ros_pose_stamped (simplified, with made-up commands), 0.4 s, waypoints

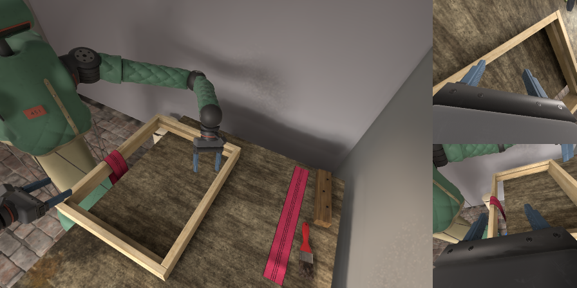R 548 -166 265, -19 89 -40, 98 21 0, 80. L 815 241 178, 30 -45 -84, -57 -79 22, 80. Camera 1128 -186 890, -37 57 -73, 79 61 7
right_pose: {position: {x: 0.5483, y: -0.1665, z: 0.2646}, orientation: {x: -0.527, y: -0.651, z: -0.343, w: 0.425}}
right_gripper: {position: 0.0802}
left_pose: {position: {x: 0.8146, y: 0.2414, z: 0.1779}, orientation: {x: 0.922, y: -0.267, z: 0.215, w: 0.180}}
left_gripper: {position: 0.0801}

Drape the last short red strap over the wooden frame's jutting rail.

right_pose: {position: {x: 0.5483, y: -0.1666, z: 0.2646}, orientation: {x: -0.526, y: -0.651, z: -0.344, w: 0.425}}
left_pose: {position: {x: 0.9626, y: 0.2953, z: 0.1710}, orientation: {x: 0.952, y: -0.110, z: 0.271, w: 0.086}}
